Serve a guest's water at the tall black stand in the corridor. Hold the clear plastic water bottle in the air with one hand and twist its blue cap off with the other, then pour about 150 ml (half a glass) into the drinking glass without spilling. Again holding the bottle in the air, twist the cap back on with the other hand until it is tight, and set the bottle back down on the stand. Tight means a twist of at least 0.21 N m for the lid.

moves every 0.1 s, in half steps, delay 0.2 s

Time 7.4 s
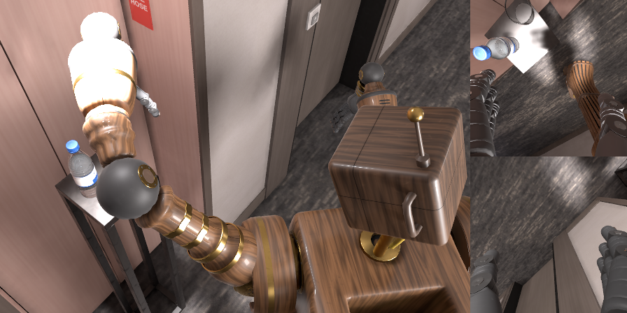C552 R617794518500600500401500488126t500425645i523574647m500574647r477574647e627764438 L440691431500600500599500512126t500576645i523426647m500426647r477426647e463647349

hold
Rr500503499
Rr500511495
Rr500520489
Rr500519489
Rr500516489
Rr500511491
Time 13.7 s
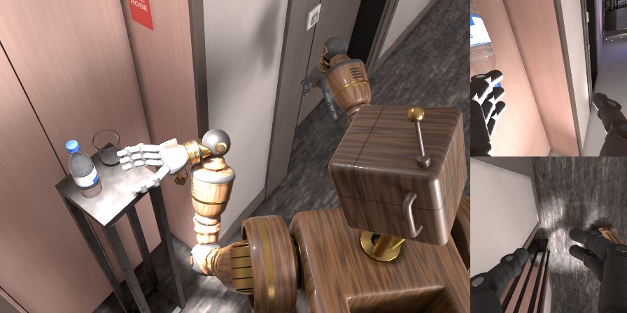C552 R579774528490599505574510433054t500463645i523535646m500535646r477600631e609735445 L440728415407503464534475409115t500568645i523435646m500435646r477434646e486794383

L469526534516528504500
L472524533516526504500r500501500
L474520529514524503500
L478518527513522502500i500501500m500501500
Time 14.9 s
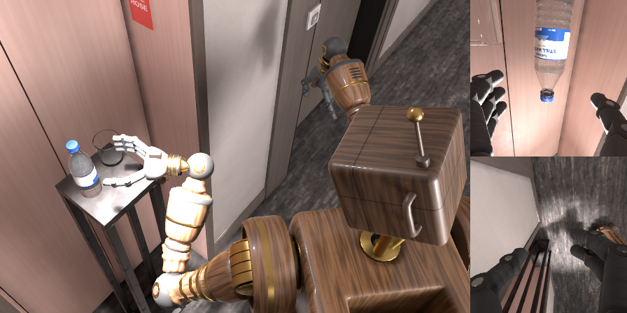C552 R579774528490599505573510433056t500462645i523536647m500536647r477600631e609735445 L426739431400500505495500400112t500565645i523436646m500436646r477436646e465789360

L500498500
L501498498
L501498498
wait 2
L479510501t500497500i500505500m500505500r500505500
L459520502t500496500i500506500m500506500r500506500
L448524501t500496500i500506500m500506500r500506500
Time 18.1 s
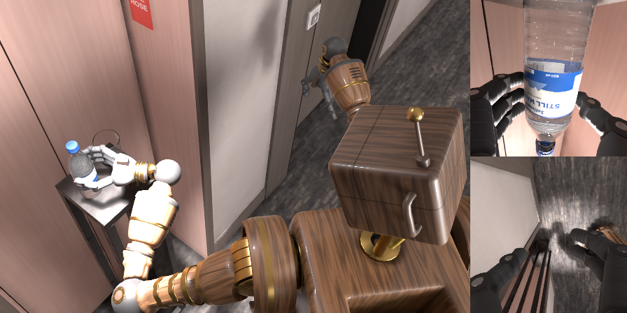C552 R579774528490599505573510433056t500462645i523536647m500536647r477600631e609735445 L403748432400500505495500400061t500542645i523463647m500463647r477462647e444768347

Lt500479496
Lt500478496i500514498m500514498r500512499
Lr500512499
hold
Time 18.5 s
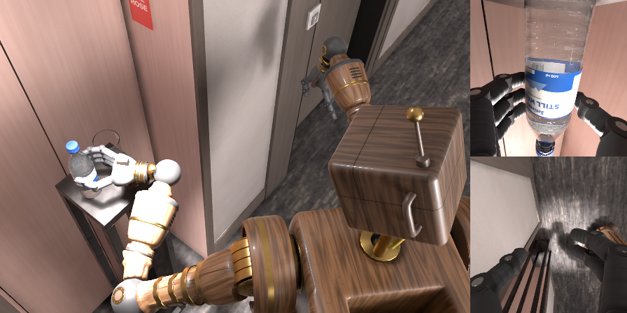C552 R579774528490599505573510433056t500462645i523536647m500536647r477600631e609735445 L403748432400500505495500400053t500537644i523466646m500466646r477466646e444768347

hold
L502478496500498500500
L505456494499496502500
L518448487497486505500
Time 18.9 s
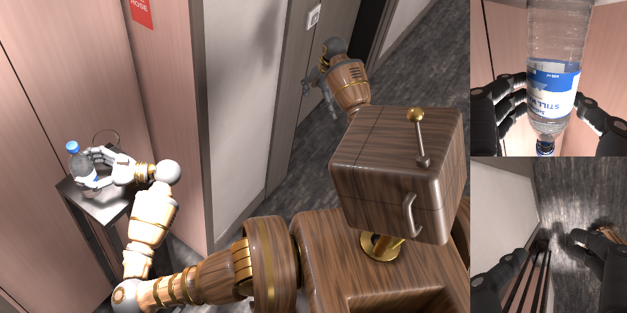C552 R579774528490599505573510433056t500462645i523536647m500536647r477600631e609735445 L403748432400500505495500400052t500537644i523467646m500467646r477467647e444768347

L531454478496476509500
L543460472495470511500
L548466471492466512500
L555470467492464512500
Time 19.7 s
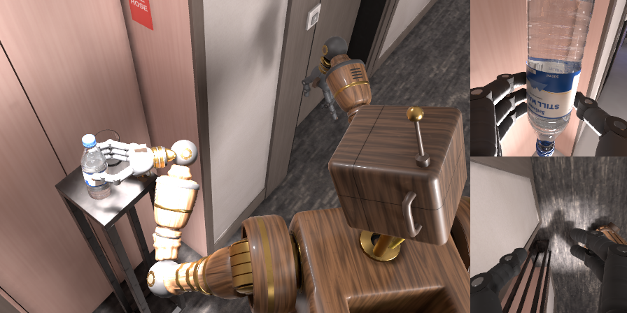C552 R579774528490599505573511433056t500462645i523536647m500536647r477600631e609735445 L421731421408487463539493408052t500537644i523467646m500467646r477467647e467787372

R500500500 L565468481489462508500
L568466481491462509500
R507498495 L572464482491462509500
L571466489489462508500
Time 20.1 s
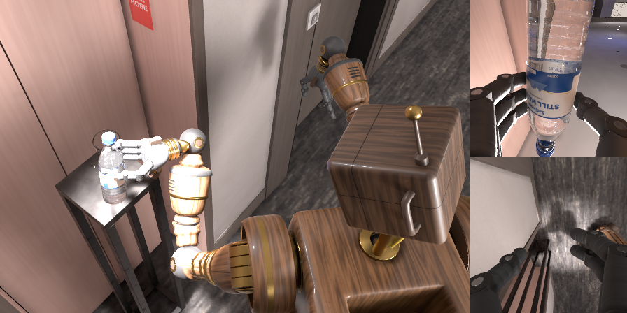C552 R578774529491599505573510433056t500462645i523536647m500536647r477600631e608735445 L434725417422479442561489422052t500537644i523467646m500467646r477467647e480790384

R502500501 L571468493487464507500
L571468493487464507500
L570468490488462510500
L570470490488462510500
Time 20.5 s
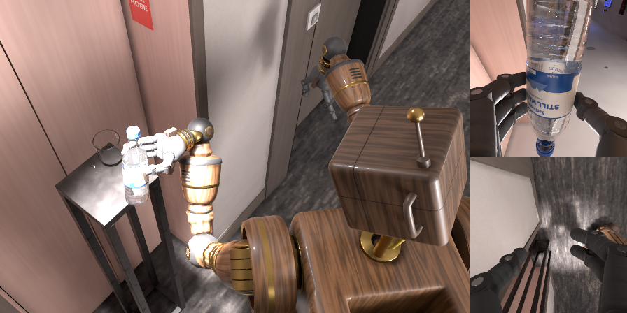C552 R579774529491599505573510433056t500462645i523536647m500536647r477600631e609735445 L450718414442470425581486443052t500537644i523467646m500467646r477467647e488789392

L571472493489462508500
L572474496491462509500
L570478499491462509500
L567482505492462507500
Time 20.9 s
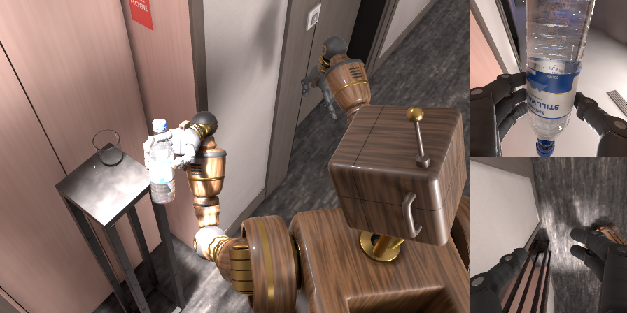C552 R579774528490599505573510433056t500462645i523536647m500536647r477600631e609735445 L467712413467461414594488469052t500537644i523467646m500467646r477467647e492788397

L566484506492460507500
L563488507491460509500
R502498496 L562494511494462508500
L560500514494462508500
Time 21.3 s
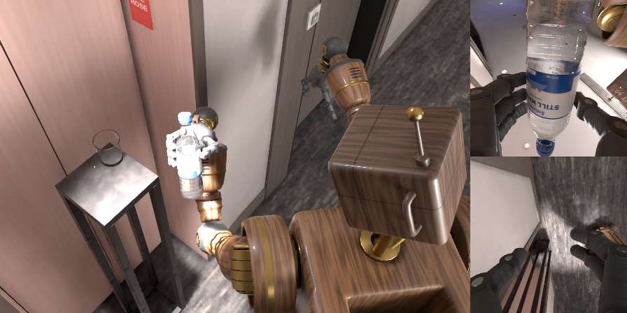C552 R579774529490599505573510433056t500462645i523536647m500536647r477600631e609735445 L483708415495454411600492499052t500537644i523467646m500467646r477467647e492786399

R503498499 L559504521494460508500
L556510526496460509500
R501498498 L554516527497462510500
L554524531496462507500
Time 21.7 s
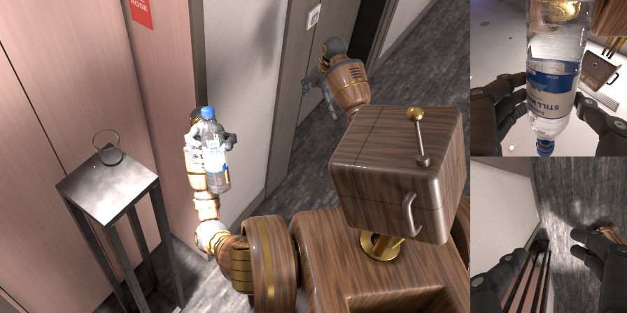C552 R579774529490599505573510433056t500462645i523536647m500536647r477600631e609735446 L497709420524452416596498529052t500537644i523467646m500467646r477467647e491786399

L553530538496460507500
L551538546498460508500
L549544549500462509500
L547550553500462509500
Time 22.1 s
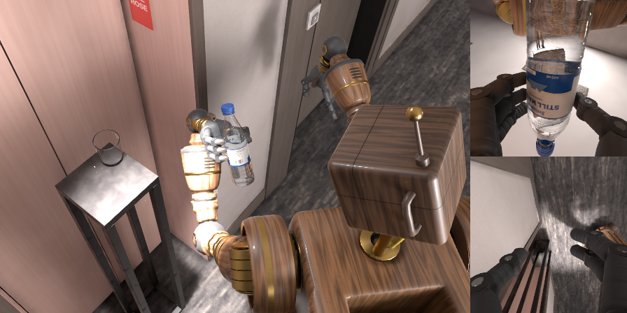C552 R579774529490599505573510433056t500462645i523536647m500536647r477600631e609735445 L510715429550452428583503555052t500537644i523467646m500467646r477467647e490787397

R500498500 L546556559500460509500
R503498499 L547562566500462509500
L546566568502462510500
L545568570502464510500
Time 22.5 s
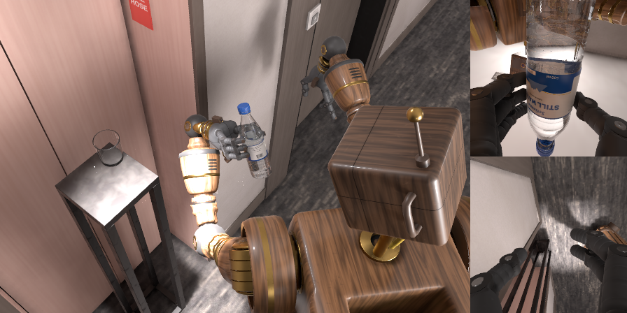C552 R578774528490599505573510433056t500462645i523536647m500536647r477600631e608735445 L521727442572457445563507577052t500537644i523468646m500467646r477467647e492788397

L542570568502464510500
R501498498 L540570567502464510500
L541570565502466510500
L538570566502466510500
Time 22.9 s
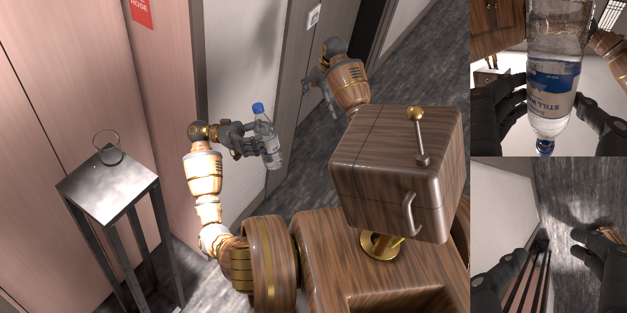C552 R579775529491599505573510432056t500462645i523536647m500536647r477600631e609735445 L531743459587463466539509591051t500537644i523468646m500467646r477467647e495789397

R498500499 L537572568502468510500
R498500499 L536574570504468509500
L537572573504468509500
L538570571502468510500
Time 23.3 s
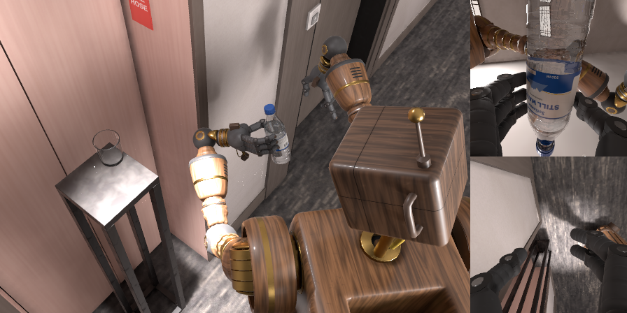C552 R579774528490599505573510433056t500462645i523536647m500536647r477600631e609735445 L540760475595470488516509598051t500537644i523468646m500467646r477467647e500789399

R501498498 L539570569502468510500
R504498497 L540570567504468511500
L540570567504470511500
R501500498 L541570570503468513500
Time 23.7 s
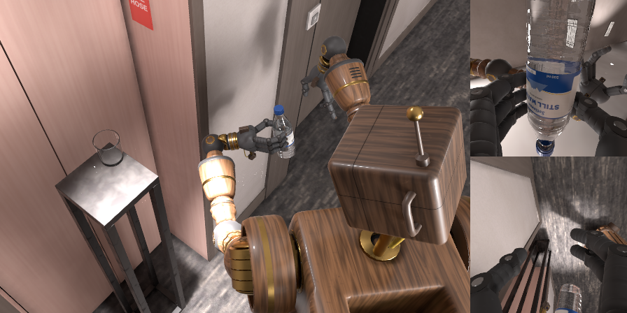C552 R579774529490599505573510433056t500462645i523536647m500536647r477600631e609735445 L549777492597477510491506599051t500537644i523468646m500467646r477467647e507788401

L541570570503468513500
L543570566503468513500
L544568565502468514500
L544562560501468516500
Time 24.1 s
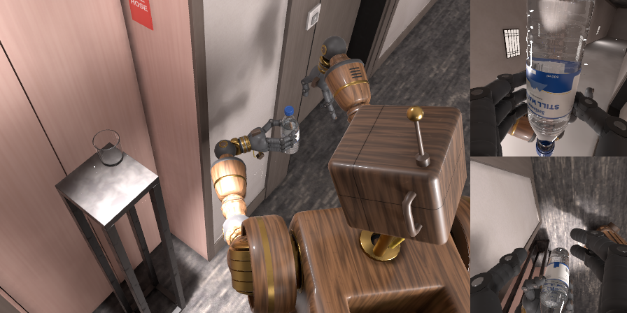C552 R579774529490599505573510433056t500462645i523536647m500536647r477600631e609735445 L558793508594486532468501595051t500537644i523468646m500467646r477467647e514786406

L542556555501470516500
L539550547500472513500
L534542539500474513500
L529534535498478513500
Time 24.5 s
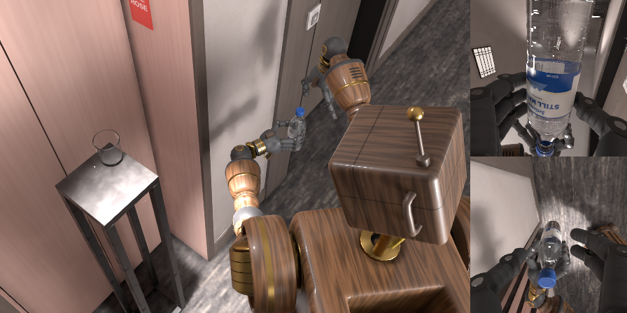C552 R579774529490599505573510433056t500462645i523536647m500536647r477600631e609735445 L568808522586496552448495585051t500537644i523468646m500467646r477467647e521781411

L526526529499482511500
L515514514499488506500
hold
hold
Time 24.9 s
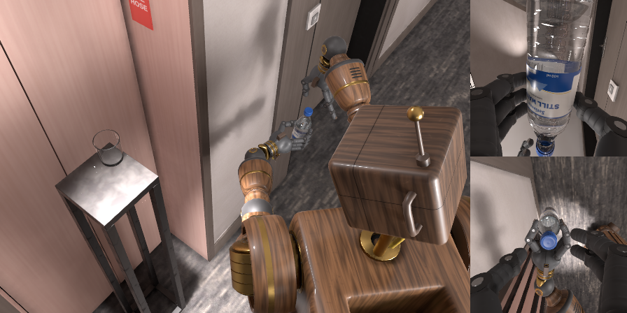C552 R579774529490599505573510433056t500462645i523536647m500536647r477600631e609735445 L574816529577503564437490577051t500537644i523467646m500467646r477467647e526778413

hold
hold
hold
R496516498t500503500i500498500m500498500r500502498 L500498500
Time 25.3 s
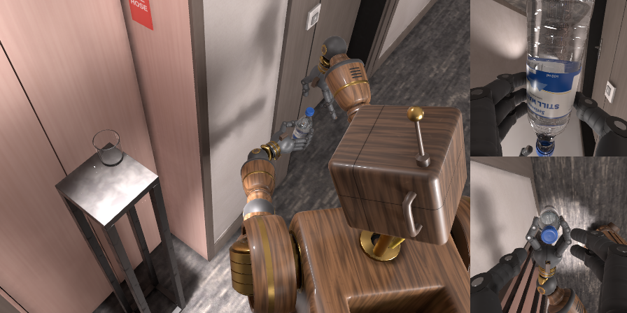C552 R579774529490599505573510433056t500462645i523536647m500536647r477600631e609735445 L574816529576504565436490576051t500537644i523467646m500467646r477467647e526779413

R495534497t500510498i500493499m500493499r500499500
R493540496t500502500i500499500m500499500r500502498
R495538497499500497500t500509498i500493499m500493499r500501499
R496534498t500500501i500498501m500498501r500505495
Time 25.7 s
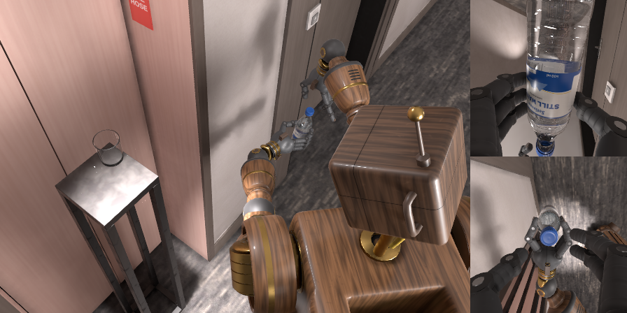C552 R578780528490599505573510433047t500468644i523532646m500532646r477598634e608737445 L574816529576504565436490576051t500537644i523467646m500467646r477467647e526778413

R498526499t500505500i500496500m500496500r500504497
R498522499t500499501i500499501m500499501r500505496
R498516499i500499500m500499500
R498508499
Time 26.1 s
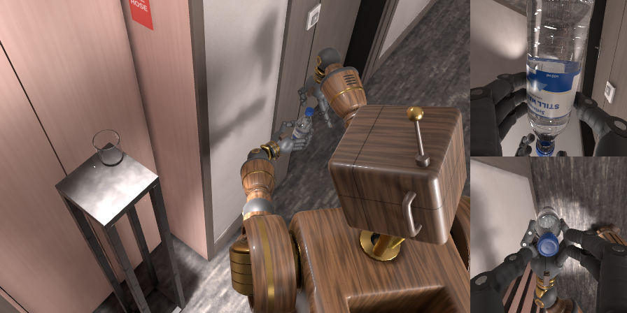C552 R577787529492600504573509433041t500470645i523529646m500529646r477600632e608738444 L574816529576504565436490576051t500537644i523467646m500467646r477467647e526778413

hold
hold
Rt500504500i500496500m500496500
Rt500505500i500495500m500495500
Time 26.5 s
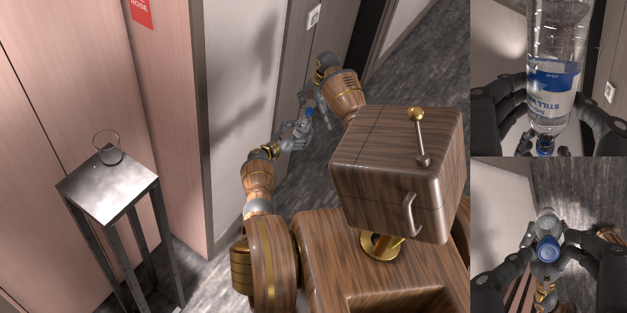C552 R577789529492600504573509433042t500469645i523529647m500529647r477601630e608738444 L574816529576504565436490576051t500537644i523467646m500467646r477467647e526778413

Rt500505500i500495500m500495500
Rt500505500i500495500m500495500
Rt500505500i500495500m500495500
Rt500505500i500495500m500495500
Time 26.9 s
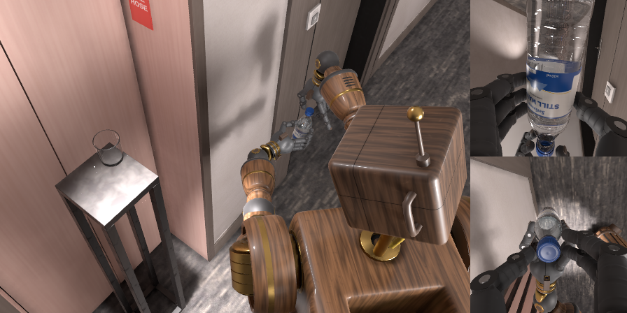C552 R577789529492600505573509433033t500474645i523524647m500524647r477601630e608738444 L574816529576504565436490576051t500537644i523467646m500467646r477467647e526778413

Rt500501500i500495500m500500499
Rt500499500i500495500m500500499
Ri500495500
Ri500495500
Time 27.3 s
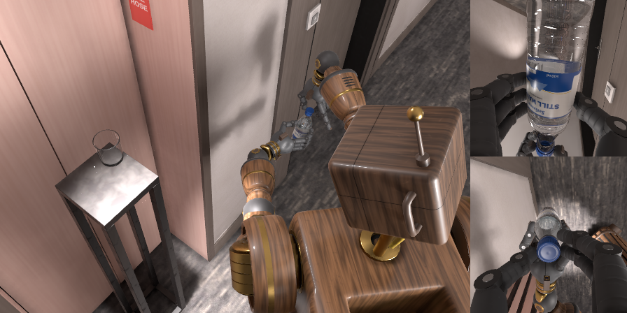C552 R577789529492600505573509433029t500476645i523517647m500523646r477601630e608738444 L574816529576504565436490576051t500537644i523467646m500467646r477467647e526778413

Ri500495500m500501500
Ri500495500
Ri500495500
Ri500495500
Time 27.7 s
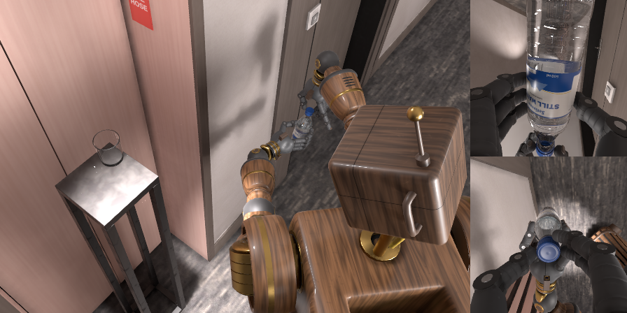C552 R577789529492600505573509433030t500475645i523512647m500523646r477601630e608738444 L574816529576504565436490576051t500537644i523467646m500467646r477467647e526778413

Ri500495500
Rt500502499i500499499
Rt500509497i500495497m500494499r500499500
Rt500513496i500492496m500491498r500496504
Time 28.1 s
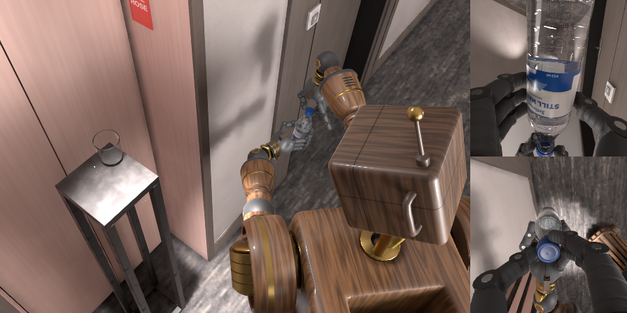C552 R577789529492600505573509433031t500475645i523508647m500524646r477601630e608738444 L574816529576504565436490576051t500537644i523467646m500467646r477467647e526778413

Rr500493506
Rt500513496i500491496m500491497r500493505
Rt500515495i500490496m500489497r500494505
Rt500516494i500489495m500488496r500495504
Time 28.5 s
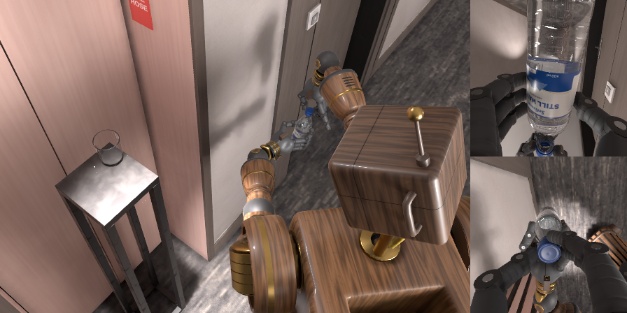C552 R577789529492600504573509433026t500478644i523507646m500522646r477596635e608738444 L574816529576504565436490576051t500537644i523467646m500467646r477467647e526778413

Rt500516494i500489495m500487496r500494504
Rr500497502
hold
R502496496
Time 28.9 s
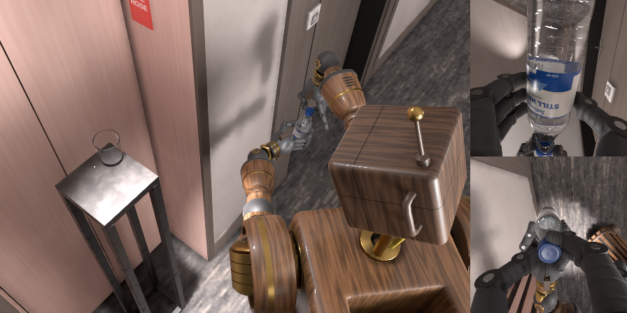C552 R577789529492600504573509433026t500479644i523506646m500522646r477587641e608738444 L574816529576504565436490576051t500537644i523467646m500467646r477467647e526778413

R502494496
hold
Rt500517493i500489495m500486495
Rt500520492i500487494m500484495
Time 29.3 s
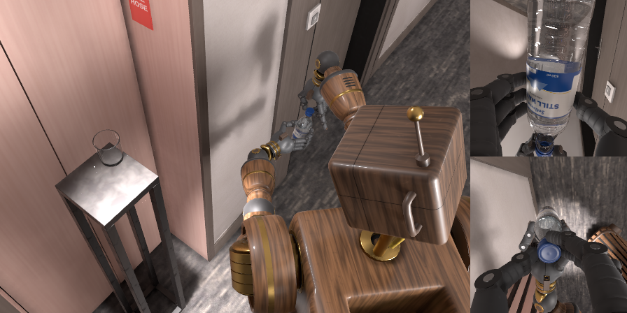C552 R577789528492600504573509433026t500479644i523506646m500522646r477586642e608739444 L574816529576504565436490576051t500537644i523467646m500467647r477467647e526778413

Rt500522491i500486493m500482494
R499496497502490501500t500523490i500485493m500481493
R501496498503476499500i500489495m500480493 Lm500513497r500511497
R502496496504460497500i500493496m500479492
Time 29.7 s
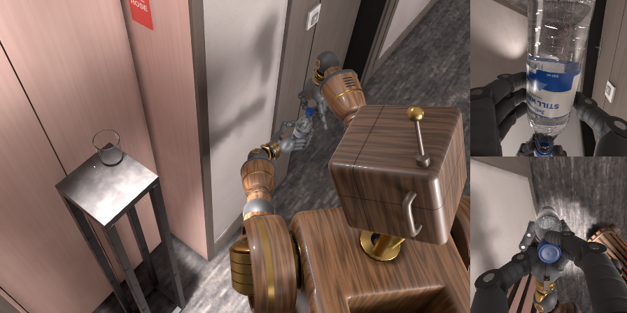C552 R577789529491600505574509433025t500480644i523502644m500522646r477586642e608739444 L574816529576504565436490576051t500536644i523467646m500467647r477467647e526778413

R502494496506440496500i500498499m500478491
R502496496506424496500t500522490i500503503m500474490
R503496499508412497500
R503494499509404496500t500520492i500494497m500475491
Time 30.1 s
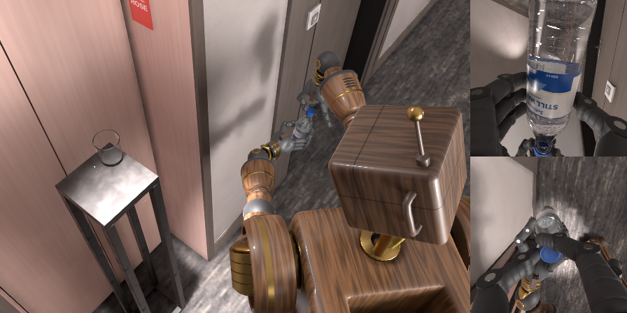C552 R577789528492600504596509472025t500482644i523495641m500524647r477586642e608739444 L574816529576504565436490576051t500536644i523468647m500467647r477466646e526779413

R504496497509400496500
R503494499509400496500
R503494499509402496500
R503496499509402496500
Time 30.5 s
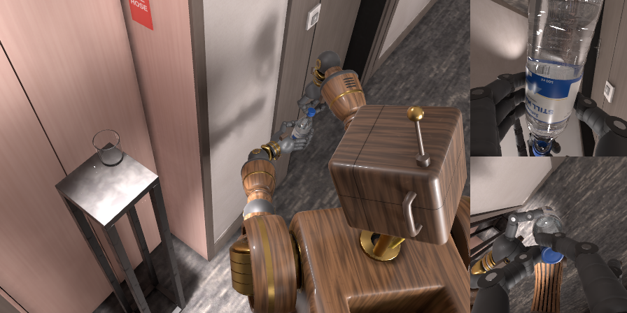C552 R578789528491600504593507536025t500483644i523491639m500525647r477586642e608740444 L574816529576504565435490576050t500536644i523468646m500467646r477466646e526779413

R503496499509402496500
R502496501509402496500
R502496501509404496500
R500494500509404496500
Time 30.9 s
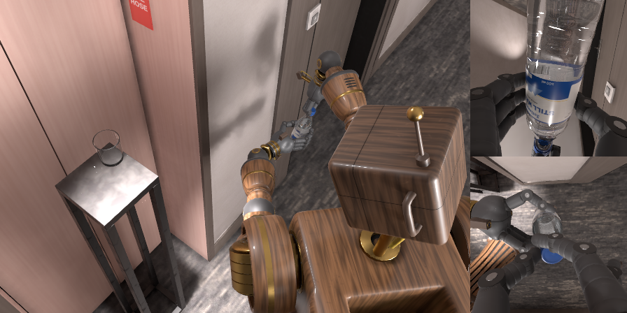C552 R578788529491600505543500590025t500483644i523490639m500525647r477586642e608740444 L574816529576504565436491576050t500536644i523468646m500468646r477467646e526778413

R500494500509402496500t500518492m500473490
R499494502509402496500
R499496502507402495500
R498496499507402495500
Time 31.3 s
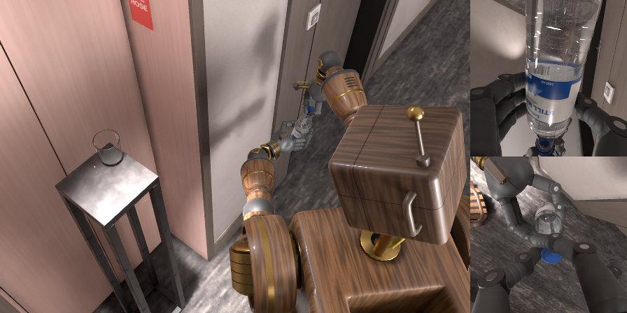C552 R578788529491599505470493595025t500482644i523490639m500525647r477586642e609739444 L574816529576504565436491576050t500536645i523468646m500468646r477468646e526778413

R498494499509402496500
R498494499509400496500
R498494499507398495500
R496494498508398493500
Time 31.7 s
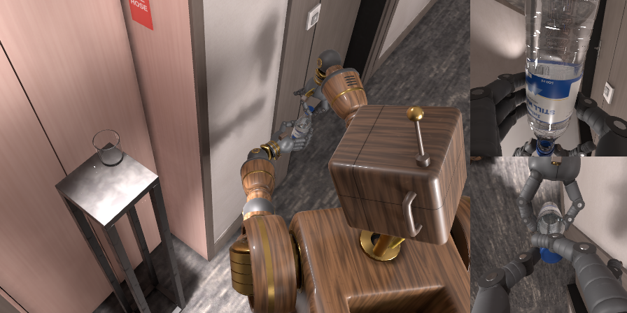C552 R578788530491599505413489548025t500482644i523490639m500524647r477586642e609738445 L574816529576504565436492576050t500537645i523468646m500468646r477468646e526778413

R496496498510398494500
R497496496510398494500
R499494497510398494500
R497496496510398494500
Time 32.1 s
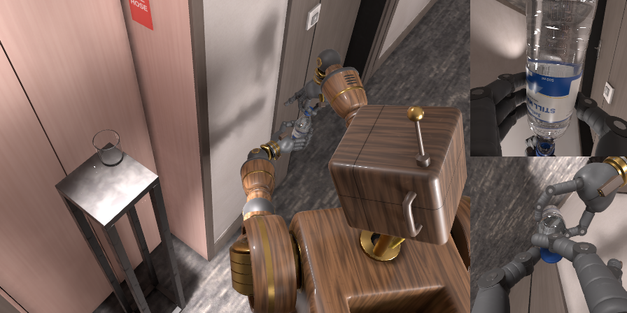C552 R578788530491599505404492472025t500482644i523490639m500524647r477586642e608737445 L574816529576504565436492576050t500537645i523469646m500469646r477469646e526778413

R497496496508400493500
R497496496508402493500
R499494497509402496500
R500496496509404496500t500520491i500499500m500472489
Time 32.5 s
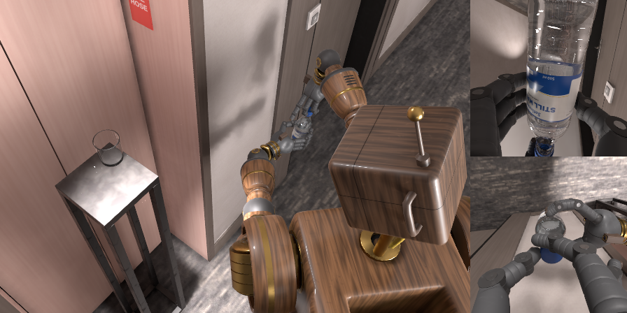C552 R577788529491600504451499413025t500482644i523490639m500525647r477586642e608736445 L574816529576503565436491576050t500537645i523469646m500468646r477468646e526778413

R500496496506430496500
R500492496504468497500
Rt500516493i500501501m500474490
R499496497t500510496i500506503m500479492r500501499
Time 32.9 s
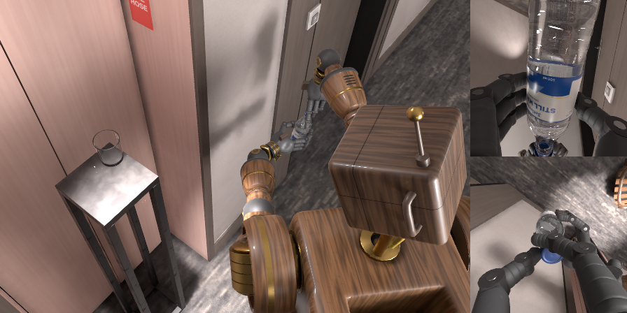C552 R577787529491600505509505401024t500483644i523489639m500525647r477586642e608737445 L574816529576504565436491576050t500537645i523469646m500468646r477468646e526778413

R501496498t500506498i500508504m500482494
Rr500502498
hold
Rt500509497r500505497
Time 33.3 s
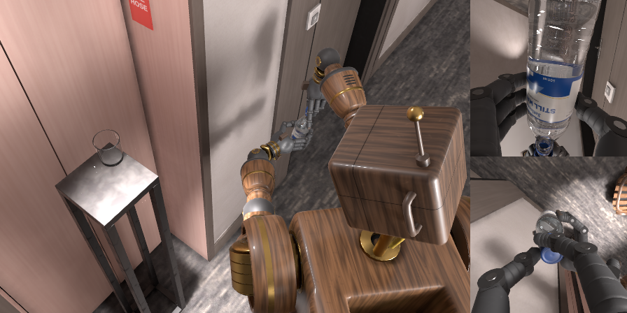C552 R577786529492600505510506401026t500481645i523495642m500524647r477584643e608737444 L574816529576504565436490576050t500537645i523469646m500468646r477468646e526778413

R501494498
R502478496
R502460496 L499496497
R503454495 L493494492501502498500
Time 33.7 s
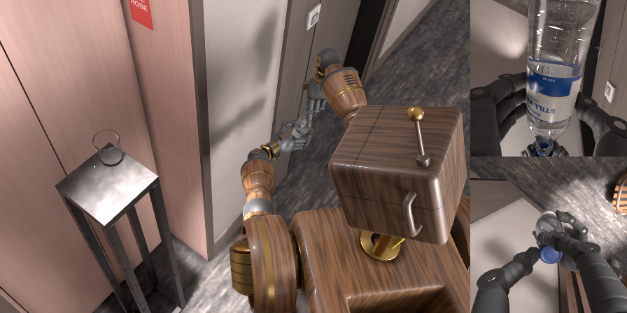C552 R577785529492600505510506401026t500480645i523497643m500524647r477586642e608737445 L574816529576504565436490576050t500537645i523469646m500468646r477468646e526778413

R504456496 L485492481500506496500
R504468497 L470486467499514493500
R502478496 L455476451499522488500
L443462435499528484500
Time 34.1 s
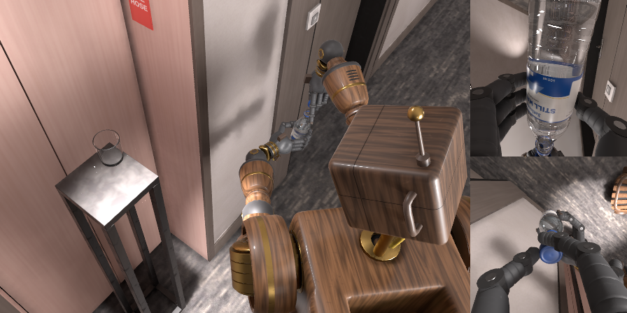C552 R578776529491600505510506401026t500480645i523497643m500524647r477587641e608735445 L572815526579502562438492578050t500537645i523469646m500468646r477468646e523782410

R499496497 L438448424498534481500r500509499
L438432419497536479500
L441420417496538480500
L447412418497538483500
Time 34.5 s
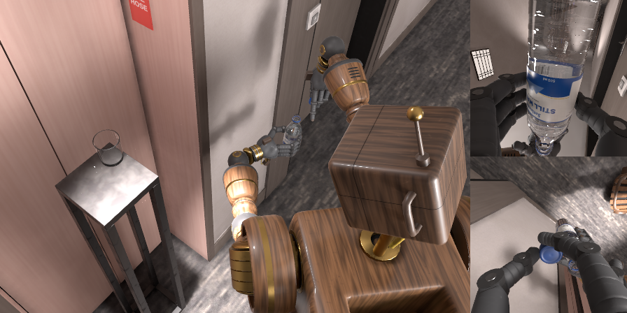C552 R578774528492600505510506401026t500480645i523497643m500524647r477587641e608734445 L559806511590493543457500590050t500537645i523469646m500468646r477468646e513788403

L451408419499536484500
L452408422499536484500
L453408420496536485500
L455404421496536487500
